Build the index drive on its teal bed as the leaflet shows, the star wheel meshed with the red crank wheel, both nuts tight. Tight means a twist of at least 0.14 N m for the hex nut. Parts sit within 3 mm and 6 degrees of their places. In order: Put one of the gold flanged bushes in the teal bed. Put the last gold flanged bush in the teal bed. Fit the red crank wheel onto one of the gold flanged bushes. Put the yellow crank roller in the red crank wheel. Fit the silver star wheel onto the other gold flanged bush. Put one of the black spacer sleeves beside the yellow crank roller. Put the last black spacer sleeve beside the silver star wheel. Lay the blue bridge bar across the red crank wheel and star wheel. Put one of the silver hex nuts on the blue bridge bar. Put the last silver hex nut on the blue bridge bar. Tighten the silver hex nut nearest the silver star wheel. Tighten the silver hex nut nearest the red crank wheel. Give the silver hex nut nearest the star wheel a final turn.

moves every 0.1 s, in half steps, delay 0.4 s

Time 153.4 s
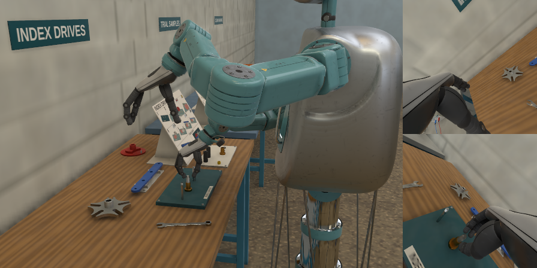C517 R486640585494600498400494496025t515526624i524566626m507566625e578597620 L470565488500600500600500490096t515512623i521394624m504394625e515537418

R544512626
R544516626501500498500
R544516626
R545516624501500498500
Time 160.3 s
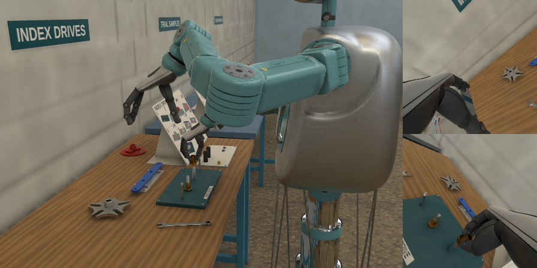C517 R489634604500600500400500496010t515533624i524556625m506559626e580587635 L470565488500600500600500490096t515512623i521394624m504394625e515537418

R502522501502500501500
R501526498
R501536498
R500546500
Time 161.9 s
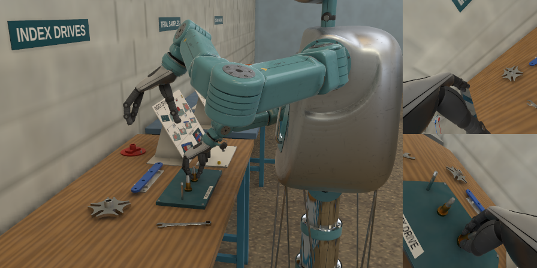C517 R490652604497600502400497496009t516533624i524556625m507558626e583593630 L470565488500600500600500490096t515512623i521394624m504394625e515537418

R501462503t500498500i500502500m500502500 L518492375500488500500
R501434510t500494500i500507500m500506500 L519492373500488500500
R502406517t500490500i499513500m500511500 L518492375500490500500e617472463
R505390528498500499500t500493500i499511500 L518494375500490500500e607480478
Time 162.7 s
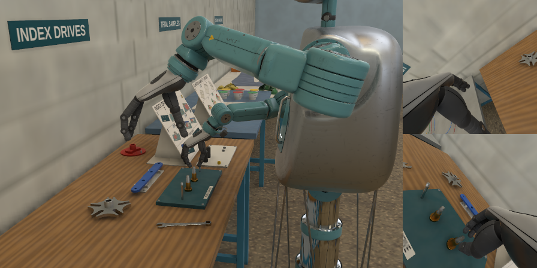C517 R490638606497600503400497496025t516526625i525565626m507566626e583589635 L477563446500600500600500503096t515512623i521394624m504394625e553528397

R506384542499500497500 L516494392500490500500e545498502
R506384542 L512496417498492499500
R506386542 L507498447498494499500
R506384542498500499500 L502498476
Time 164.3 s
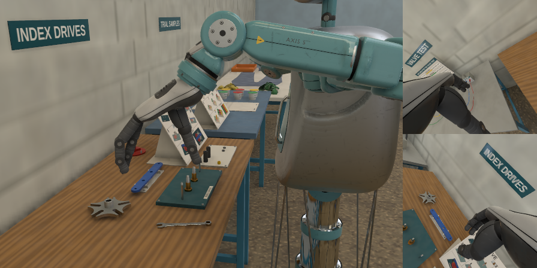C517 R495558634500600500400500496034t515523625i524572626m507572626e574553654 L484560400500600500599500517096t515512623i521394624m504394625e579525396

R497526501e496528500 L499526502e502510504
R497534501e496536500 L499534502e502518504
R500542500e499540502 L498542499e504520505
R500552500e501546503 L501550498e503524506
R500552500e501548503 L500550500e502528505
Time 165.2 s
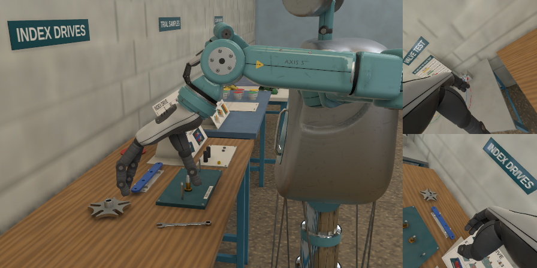C517 R495569634500600501400500496034t515523625i524572626m507572626e574564654 L484572400500600500599500517096t515512623i521394624m504394625e580530397

R500538500e496538502 L500538500e500530504
R499536502e495538504 L500536500e499530506
R499540502e495542504 L500540500e499532506
R500544500e495544504 L500544500e499534506
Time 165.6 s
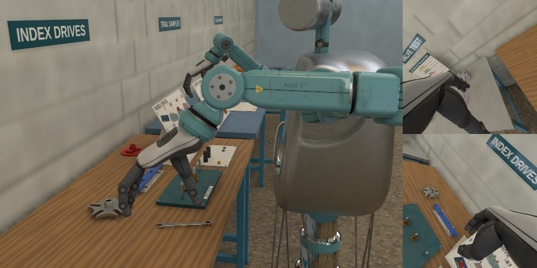C517 R495579634500600500400500496034t515523625i524572626m507572626e573573655 L484581400500600500599500517096t515512623i521394624m504394625e580536398

R500546500e498544503 L498546499e499534506
R500542500e495542504 L500542500e499532506
R500540500e495542504 L500538500e499532506
R500542500e495542504 L500542500e499534506
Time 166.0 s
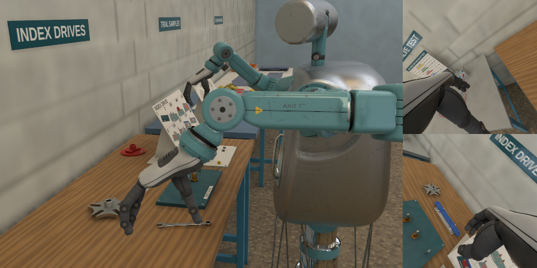C517 R495587634500600500400500496034t515523625i524572626m507572626e573582656 L484589400500600500599500517096t515512623i521394624m504394625e580543399

R500540500e495540504 L500542500e499534506
R500538500e494538506 L500538500e498532508
R500542500e494542506 L500540500e498534508
R500544500e494544506 L500544500e498536508
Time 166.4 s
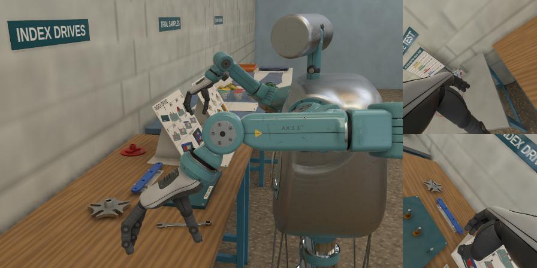C517 R495597634500600500400500496034t515523625i524572626m507572626e572592657 L484599400500600500599500517096t515512623i521394624m504394625e580550401

R500544500e497544505 L500544500e498536508
R500540500e496540507 L500540500e498534508
R500540500e494540506 L500538500e499534511
R500542500e496542507 L500542500e499536511
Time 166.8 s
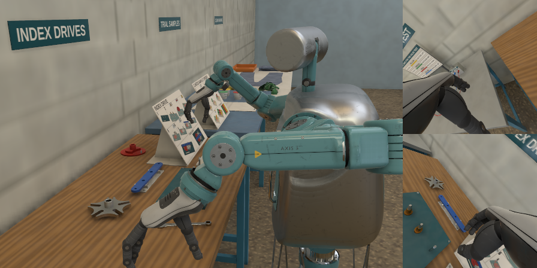C517 R495605634500600500400500496034t515523625i524572626m507572626e571601658 L484608400500600500599500517096t515512623i521394624m504394625e580558402

R500544500e496542507 L500544500e499536511
R500540500e496540507 L500542500e499536511
R500534500e493538508 L502536501e500534512
R502526501e492534507 L502526501e500532512
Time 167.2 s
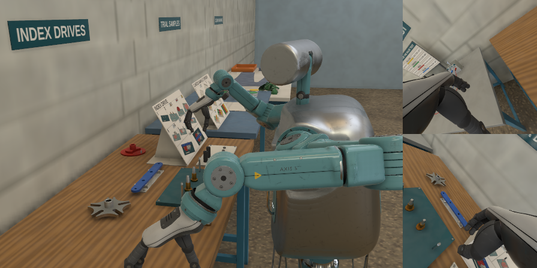C517 R495615634500600500400500496034t515523625i524572626m507572626e571610659 L484617400500600500599500517096t515512623i521394624m504394625e580565405

R503518499e494522506 L501516498e502520508
L501508498
hold
hold
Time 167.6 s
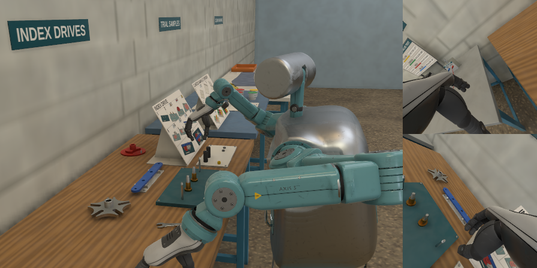C517 R495623634500600500400500496034t515523625i524572626m507572626e570619661 L484626400500600500599500517096t515512623i521394624m504394625e580573407

hold
hold
hold
hold
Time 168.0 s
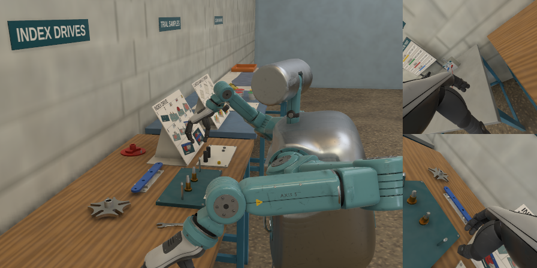C517 R495625634500600500400500496034t515523625i524572626m507572626e569622661 L484628400500600500599500517096t515512623i521394624m504394625e580575408

Li501500500
R500500500 Li502500500m501500500
Li502500500m502500500
hold
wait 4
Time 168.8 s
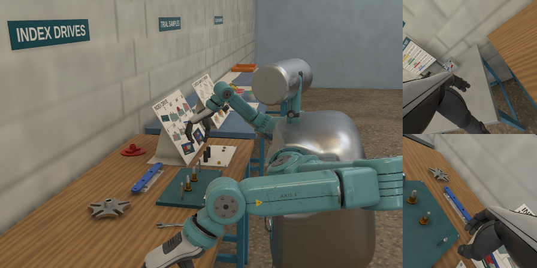C517 R495625634500600500400500496034t515523625i524572626m507572626e569622661 L484628400500600500599500517096t515512623i523395624m505394625e580575408

B500500497
B501499491
B502497481
B504496471
B505495463
B505494455
B506492447
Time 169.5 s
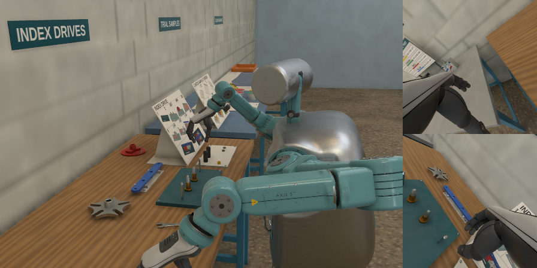C517 R497625636500600500400500498034t515523625i524572626m507572626e571622662 L481628402500600500599500515096t515512623i523394624m506394625e578575408

B507491440
B507491435
B507490430
B508490426
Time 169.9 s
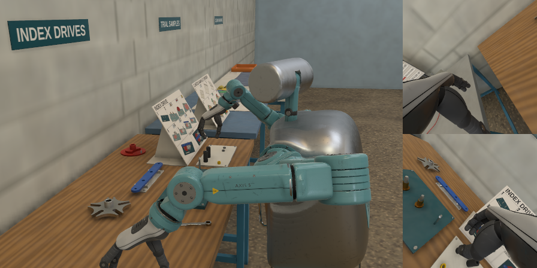C517 R510625650500600500401500510034t515523625i524572626m507572626e585622666 L465628420500600500600500502096t515512623i523394624m506394625e564575413

B508489423
B509489422
B509489422
B508489422
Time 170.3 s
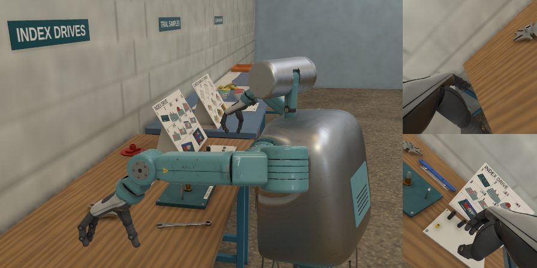C517 R536625670500600500405500531034t515523625i524572626m507572626e611622670 L444628454500600500598500482096t515512623i523394624m506394625e540575426

B508489424
B508490427
B508490431
B507491436
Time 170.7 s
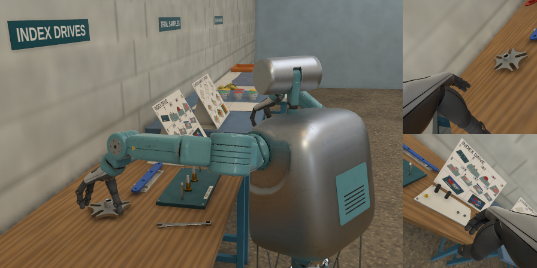C517 R570625685500600500415500553034t515523625i524572626m507572626e643622667 L429628498500600500591500458096t515512623i523394624m506394625e515575448

B506492442
B505493449
R498500499501500498500 B505494457
B504495465
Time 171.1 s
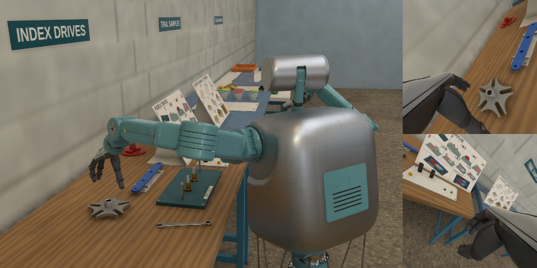C517 R604625692500600500429500570034t515523625i524572626m507572626e672622657 L425628540500600500579500439096t515512623i523394624m506394625e497575473

B503497474
B502498483
B502499492
B507500494
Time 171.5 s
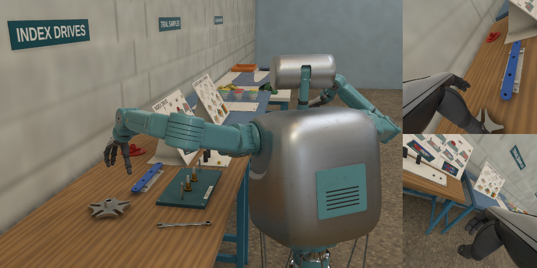C517 R627625691500600500440500580034t515523625i524572626m507572626e690622646 L428628569500600500569500428096t515512623i523394624m506394625e489575493

B521500486
B536498475
B547498467
B549498466
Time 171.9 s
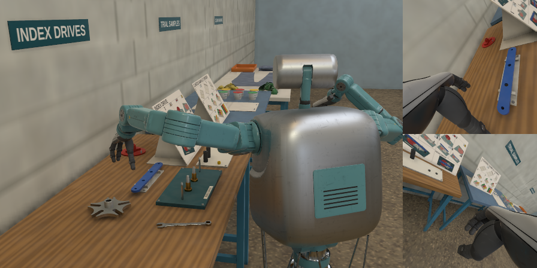C517 R634625691500600500444500583034t515523625i524572626m507572626e696622642 L429628578500600500566500425096t515512623i523394624m506394625e486575500

B544498469
B532498477
B516499488
hold
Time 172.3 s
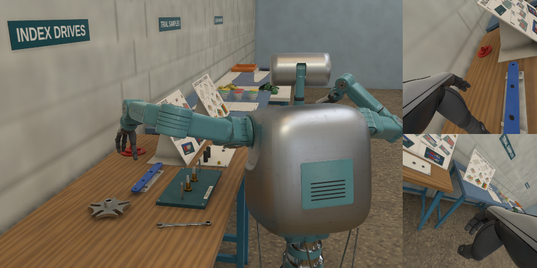C517 R641626704500600500451500587034t515523625i524572626m507572626e699622648 L428628607500600500560500420096t515512623i523394624m506394625e480576521

hold
hold
hold
hold
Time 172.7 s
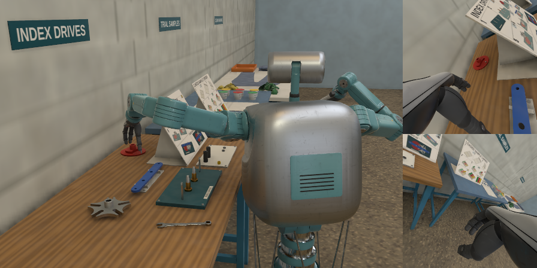C517 R647626713500600500456500590034t515523625i524572626m507572626e702622655 L429628629500600500555500416096t515512623i523394624m506394625e474575544

hold
hold
hold
L494502510501500498500t500497501i501507501m500504500
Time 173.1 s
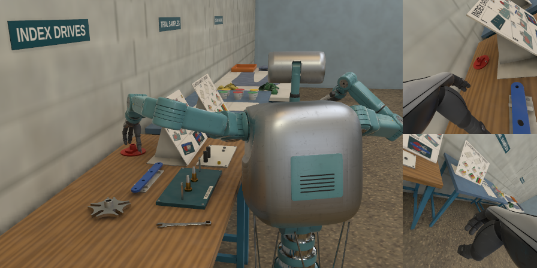C517 R647626712500600500456500590034t515523625i524572626m507572626e702622655 L429628627500600500555500417096t515512623i523394624m506394625e475575543

L485506522502500497500t500491501i501512501m500509500
L474512542504500493500t500489501i500514501m500512500
L463516562507498492500t500489500i500512500m500512500
L453520575508498491500t500489500i500511500m500512500
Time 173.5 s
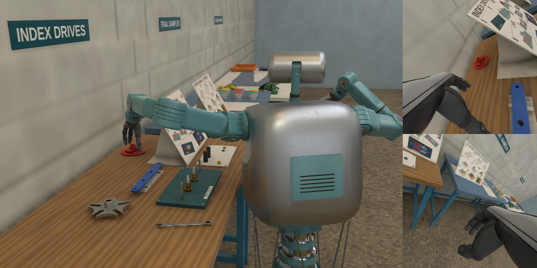C517 R647625712500600500456500590034t515523625i524572626m507572626e702622655 L428628628500600500555500417096t515512623i523395624m506394625e475575543

L449522582509498489500t500488500i500504500m500512500
L451524587510498487500t500494500i500504500m500505500
L454524589509496489500t500495500m500504500
L461522593509496489500t500497500
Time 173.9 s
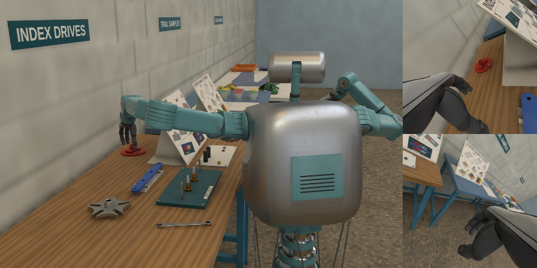C517 R647625712500600500456500590034t515523625i524572626m507572626e702622655 L422631638506600504556500417075t515499624i524412626m506408625e467578550

L469520595508498491500t500488499i500506499m500507499
L477520597508498491500t500498500i500501500m500501500
L483518599507496492500t500501500
L491518601507496492500
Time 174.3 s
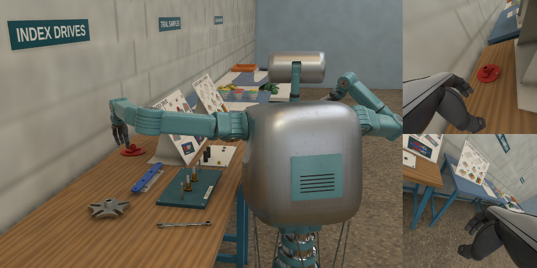C517 R647625712501600500456500590034t515523625i524572626m507572626e702622655 L412635657515598510557500418059t515490624i524417626m506416625e455587568

L500516601507496495500t500503500
L504512594506496497500
L506510582505496496500
L506506559504498498500
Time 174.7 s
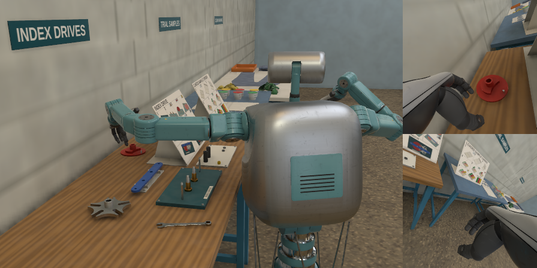C517 R647625712501600500456500590034t515523625i524572626m507572626e702622655 L407640678523596516559499419053t515487624i524419625m506418625e450600589

L504504537
L500500516502500501500
hold
hold
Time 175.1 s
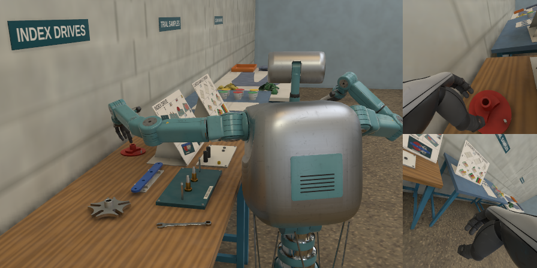C517 R647625712501600500456500590034t515523625i524572626m507572626e702622655 L408643697527594520560499420056t515489624i524418626m506418625e452608610

L500500500
hold
hold
hold
L503510502t500495500i500505500m500505500
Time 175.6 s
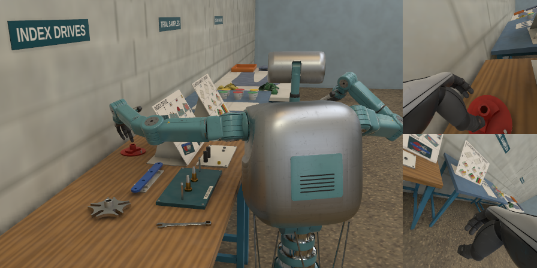C517 R647625712500600500456500590034t515523625i524572626m507572626e702622655 L408643701527594521560500420056t515489624i524418626m506418625e453609615

L510522503
L513538505t500495500i500505500m500505500
L515546506500498500500t500496500i500505500m501505500
L512538507t500496500i500505500m501505500e498506495
L509524505t500496500i500506500m500505500
L503512502t500496500i500506500m500505500
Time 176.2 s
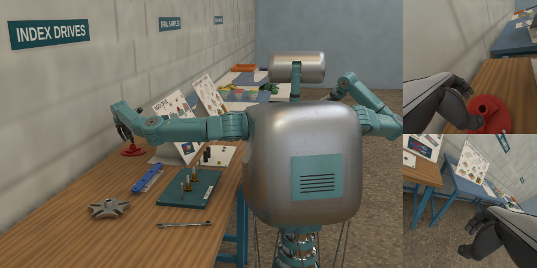C517 R647625712500600500456500590034t515523625i524572626m507572626e702622655 L409645701527594521560500420049t515486624i524422626m506421625e453610614

Lt500496500i500506500m500505500
Lt500496500i500506500m500505500
Lt500496500i500506500m500505500
Lt500496500i500506500m500505500
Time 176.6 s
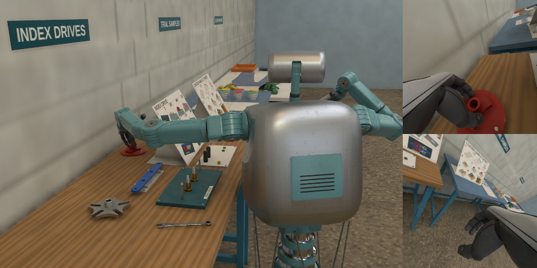C517 R647625712500600500456500590034t515523625i524572626m507572626e702621654 L412653703527594521561500421039t515481624i524428626m507427625e453612613

Lt500501500i500506500m500505500
Li500501500m500505500
Lt500498500i500503499m499500500
Lt500488498i499505498m499502499
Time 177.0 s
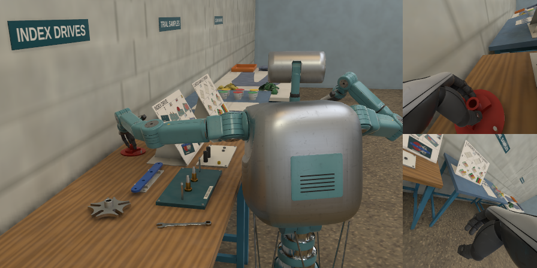C517 R647625712500600500456500590034t515523625i524572626m507572626e702622654 L412653703527594521561500421028t516477624i524435626m507433625e453612613

Lt501480495i498509497m499505497
Lt502476493i498511496m500509496
Lt502478494
L498498499i498512496m500509497
L498490499t501481495i498511497m499508498
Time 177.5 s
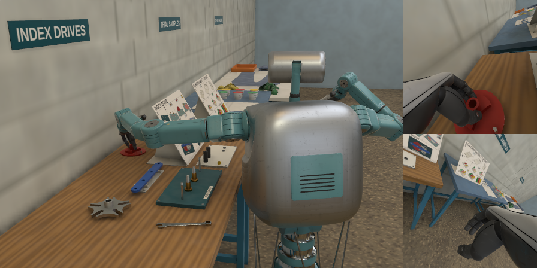C517 R647625712500600500456500590034t515523625i524572626m507572626e702622654 L412653703527594521561500421024t515476625i524438626m506436625e453612613

L498478496t501485496i498509497m499506498
L498460487t502484496
L496448470501502498500t503482496i498510497m500508497
L491452439501506498500t503480494i498511496m500509496
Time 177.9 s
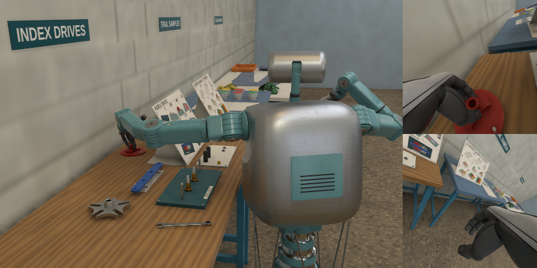C517 R647625712500600500456500590034t515523625i524572626m507572626e702622654 L412653702527594521561500421022t515475624i524439625m507437625e453612613

L486462411500510500500t503479494
L485472393500510500500i498512496
L485478385500512500500
L486480384500514500500
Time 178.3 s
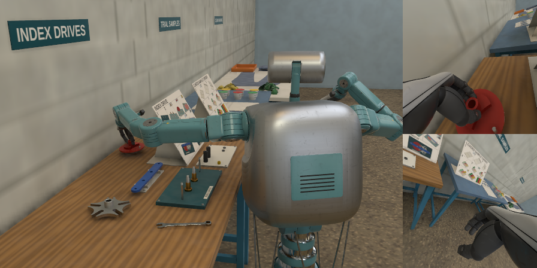C517 R647625712500600500456500590034t515523625i524572626m507572626e702622654 L411645698528594521560500420022t515475624i524439626m506437625e452610610

L491482382498514499500e512444415
L503482385498516499500
L517480385501518498500
L535480389500522500500
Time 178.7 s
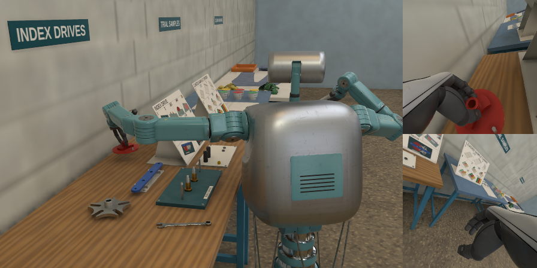C517 R647625712500600500456500590034t515523625i524572626m507572626e702622654 L408640675528594518554500416022t515474624i525439626m506437625e449601590

L550480395500524500500
L565482406498526499500
L577482413498528499500
L586482422498528499500
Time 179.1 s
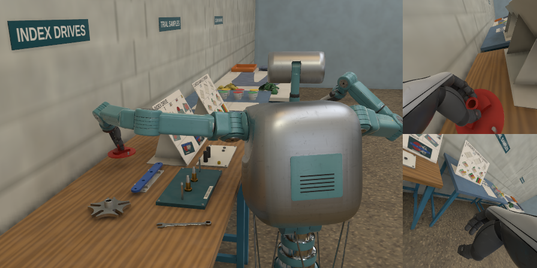C517 R647625712500600500456500590034t515523625i524572626m507572626e702622655 L410636650530594515543500410022t515474624i525439626m506437625e453589572

L593482429499530497500
L598484436499530497500
L600484442499528497500e551514439
L595484446499528497500e545536445
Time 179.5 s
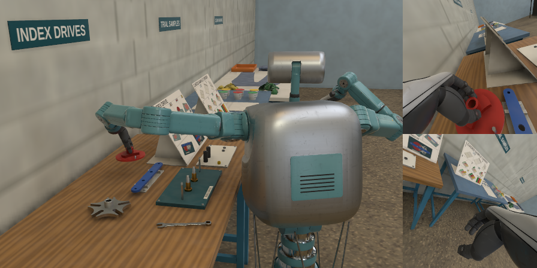C517 R647625712500600500456500590034t515523625i524572626m507572626e702622655 L426633630531595508525500403022t515474624i525439626m506437625e463584554

L585486452499526497500e537552454
L561490466499518497500e525550468
L537494480499512497500
L517496491
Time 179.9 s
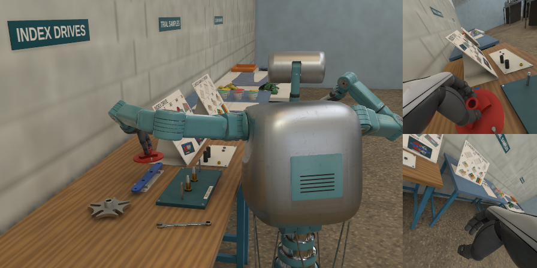C517 R647625712500600500456500590034t515523625i524572626m507572626e702622655 L447629617533594501504500400022t515474624i525439626m506437625e474583540

L506498497
Lt504479494i497512496
hold
hold
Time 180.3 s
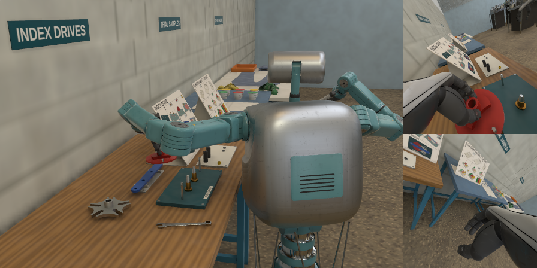C517 R647625712500600500456500590034t515523625i524572626m507572626e702622655 L458628610534594497492500400022t515474624i525439626m506437625e481592533

L500498504 B499500501
L501498510 B498500502
L500498516500502500500 B496500503
L501498523 B494500505
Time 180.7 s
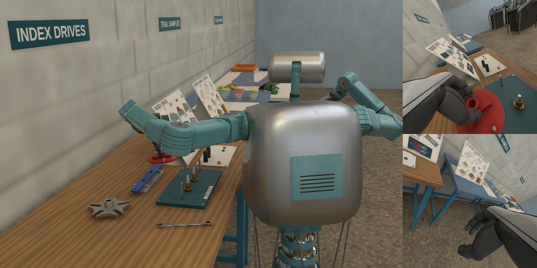C517 R647625712501600500456500590034t515523625i524572626m507572626e702622655 L459628610534594497492500400022t516474624i525439626m506437625e481592532

L502498529500502500500 B492500507
L501498535500504500500 B490500509
L501498542502504501500 B488500510
L501498547502504501500 B487499511
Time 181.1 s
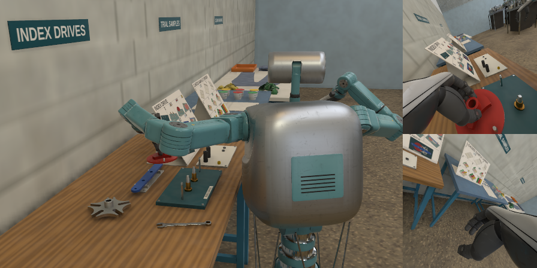C517 R646625711501600500455500589034t515523625i524572626m507572626e702622654 L459628610534594497492499400022t516475624i525439626m506437625e480592532

L504498550500506500500 B486499512
L503498555500506500500 B486500513
L502498557 B485500513
L501500558501504498500 B485500514
